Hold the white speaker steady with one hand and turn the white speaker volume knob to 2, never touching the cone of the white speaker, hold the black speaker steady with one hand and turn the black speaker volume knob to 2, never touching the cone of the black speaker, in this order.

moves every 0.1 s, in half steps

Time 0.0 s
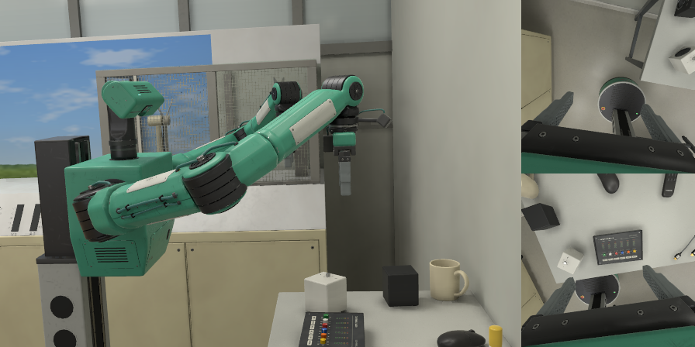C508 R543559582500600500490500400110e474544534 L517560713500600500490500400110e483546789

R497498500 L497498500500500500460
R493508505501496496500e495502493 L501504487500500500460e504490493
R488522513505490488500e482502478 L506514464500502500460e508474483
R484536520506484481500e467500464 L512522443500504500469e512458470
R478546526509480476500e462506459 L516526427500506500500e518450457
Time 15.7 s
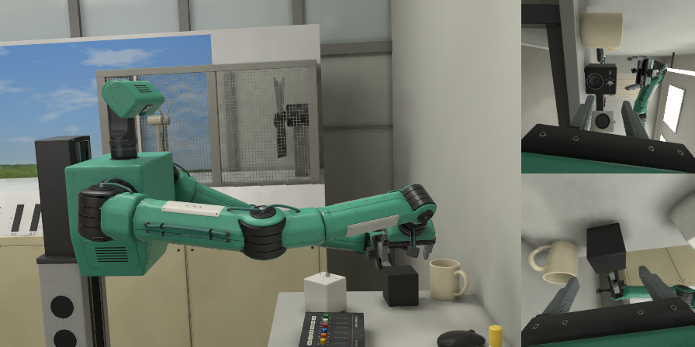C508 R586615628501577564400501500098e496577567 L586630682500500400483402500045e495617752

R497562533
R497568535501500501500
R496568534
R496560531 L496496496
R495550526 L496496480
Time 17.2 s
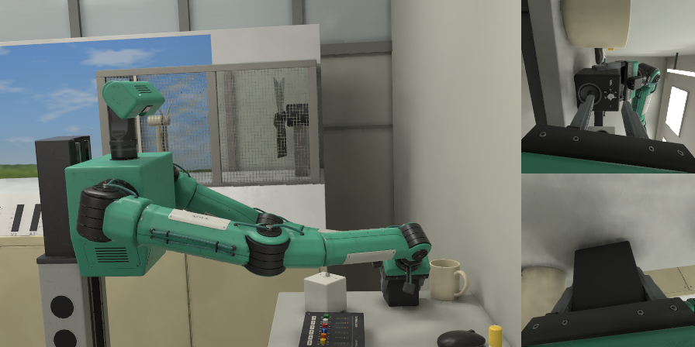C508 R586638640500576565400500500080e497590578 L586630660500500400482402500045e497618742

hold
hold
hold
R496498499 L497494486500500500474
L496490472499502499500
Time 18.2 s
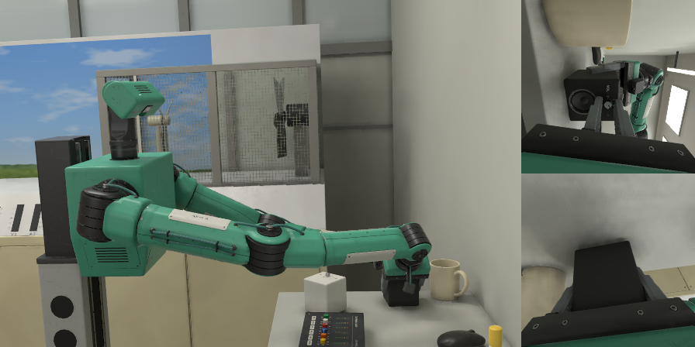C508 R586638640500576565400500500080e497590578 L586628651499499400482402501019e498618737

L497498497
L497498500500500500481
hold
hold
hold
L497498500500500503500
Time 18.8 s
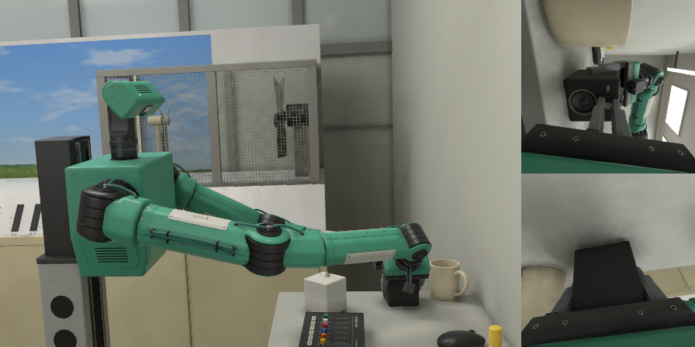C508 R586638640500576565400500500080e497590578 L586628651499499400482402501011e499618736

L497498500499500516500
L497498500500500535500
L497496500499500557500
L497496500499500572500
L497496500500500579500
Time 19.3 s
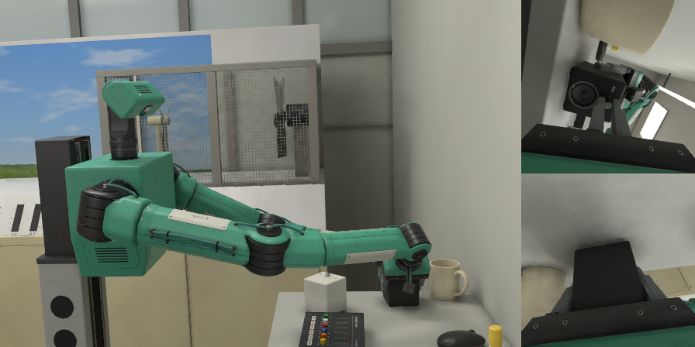C508 R586638640500576565400500500080e497590578 L586629651499499400521402501011e499617737

L497496500499500581500e501498490
L497496500499500581500
L497496500499500581500
L497496500500500582500
L497496500500498582500e502502489
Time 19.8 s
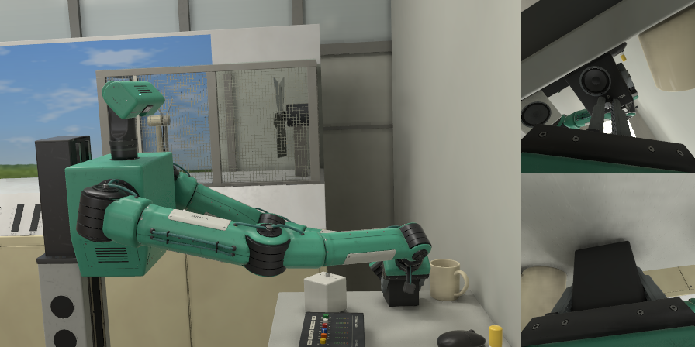C508 R586638640500576565400500500080e497590578 L586629651499499400583444500011e499617737

L497496500500498582500
L497496500498500582500
L497496500496500581500
L497496500499498581500e504500490
L497496500499498581500
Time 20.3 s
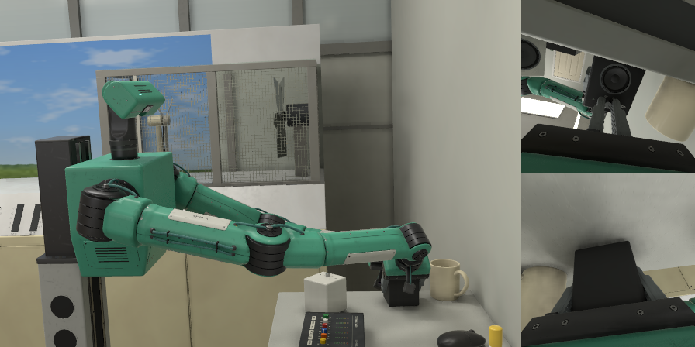C508 R587638640500576565400500500080e497590578 L586629651499499400599517499011e499617737

R494498500 L497496500499500578500
L497496500500500565500
L499496499499500548500e502498486
L497496500500498524500
hold
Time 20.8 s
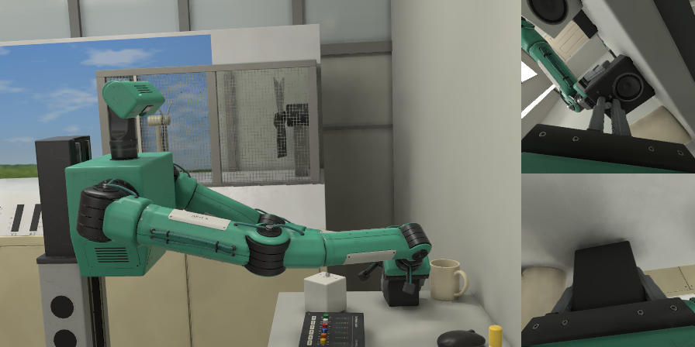C508 R587638640500576565400500501080e497590578 L586629651499499400577563499011e498618737

L499496501500500500500
hold
L499496499
L499496499499498499510
L497496500499498499508
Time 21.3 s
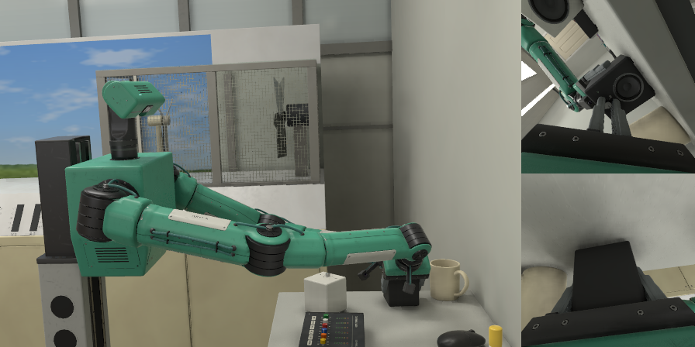C508 R587638640500576565400500501080e497590578 L586628651499499400577564499017e498618737

hold
hold
L497498500
L496498513
R496498499500500500518 L495498528500500500505
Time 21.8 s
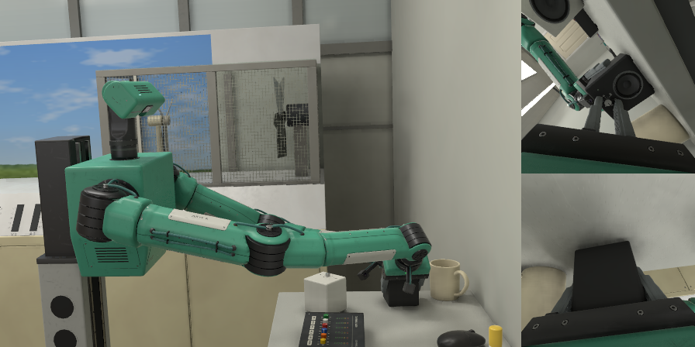C508 R586638640500576565400500500080e497590578 L586628653500499400577564499019e498618737

L496498554
R496494499 L496498572500500500540
R497480492 L495498588500500500540
R497464483 L496498589500502500540
R498448473 L496498572500502500540
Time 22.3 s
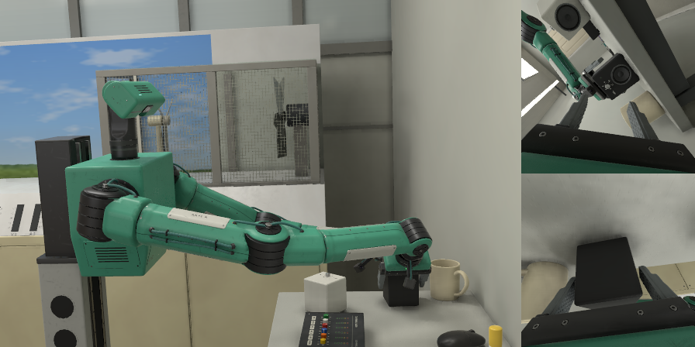C508 R586634638500576564400500500098e497588576 L586629674500499400577564499074e496618748

R497434465 L496498548500500500540
R498420458 L495498526500500500525
R497412456500500500512
R497410462
R496416472
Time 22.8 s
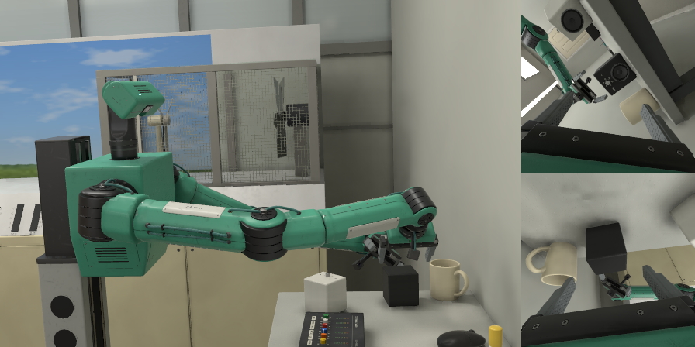C508 R586612628500576564400500500110e496578568 L586629679499499400577564499110e495618751

R495434485
R495456493
R497478497
hold
hold
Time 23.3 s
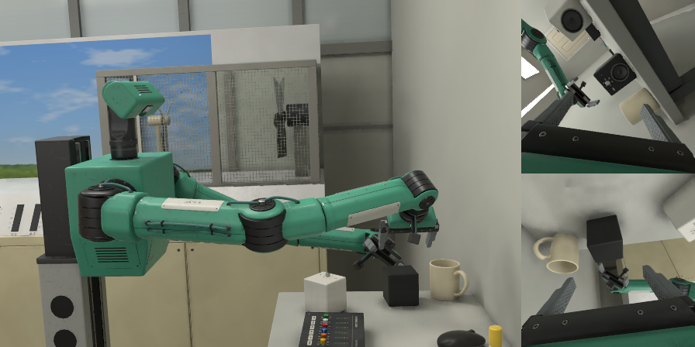C508 R586604626500576564400500500110e496573568 L586629679499499400577564499110e495618751

hold
hold
hold
hold
hold
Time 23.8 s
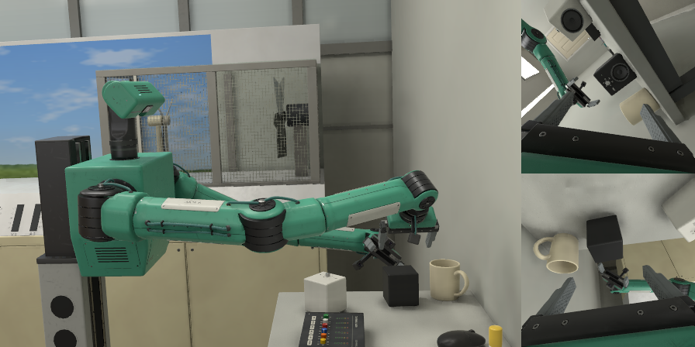C508 R586605626500576564400500500110e496573568 L586629679499499400577564499110e495618751

done
